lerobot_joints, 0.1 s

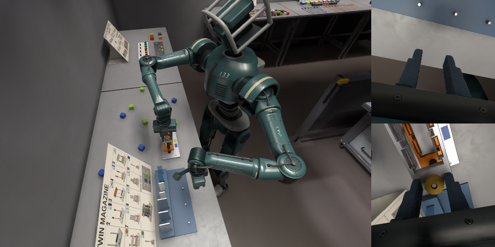R joints 92 11 -101 93 -88 80 -162, 418 18 157, -2 -1 -100, -89 46 1, 34. L joints 72 65 -79 110 81 -87 -155, 420 303 147, 0 0 -100, -34 -94 0, 32. Torso joints 502. Base. Camera 626 581 919, -34 -58 -74, -86 51 -1
{"right_j1.pos": 91.5, "right_j2.pos": 11.0, "right_j3.pos": -101.0, "right_j4.pos": 92.5, "right_j5.pos": -87.9, "right_j6.pos": 79.8, "right_j7.pos": -161.6, "right_grip.pos": 31, "left_j1.pos": 71.6, "left_j2.pos": 64.6, "left_j3.pos": -79.0, "left_j4.pos": 110.0, "left_j5.pos": 80.8, "left_j6.pos": -87.2, "left_j7.pos": -155.1, "left_grip.pos": 29, "t1.pos": 501.6, "forward.pos": 0.0, "left.pos": 0.0, "turn_left.pos": 0.0}

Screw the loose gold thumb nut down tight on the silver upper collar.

{"right_j1.pos": 92.6, "right_j2.pos": 10.7, "right_j3.pos": -102.2, "right_j4.pos": 92.4, "right_j5.pos": -86.8, "right_j6.pos": 78.9, "right_j7.pos": -147.1, "right_grip.pos": 15, "left_j1.pos": 71.6, "left_j2.pos": 64.5, "left_j3.pos": -79.0, "left_j4.pos": 109.9, "left_j5.pos": 80.9, "left_j6.pos": -87.3, "left_j7.pos": -155.1, "left_grip.pos": 29, "t1.pos": 501.0, "forward.pos": -0.2, "left.pos": 0.1, "turn_left.pos": 0.0}
